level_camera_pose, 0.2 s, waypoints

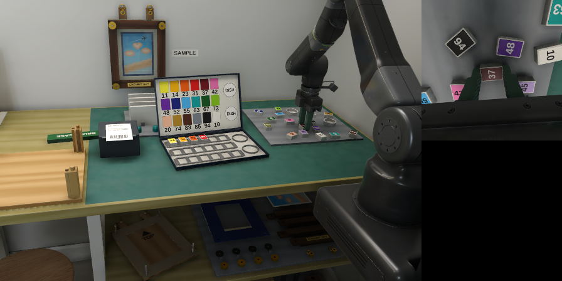R 377 555 1278, 0 100 0, 28 0 -96, 33. Base. Camera 1382, 2 45 89, 100 -5 0
R594639570500600500528500404033 B500500500

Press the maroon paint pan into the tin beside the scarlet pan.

R594638570500600500528500404000
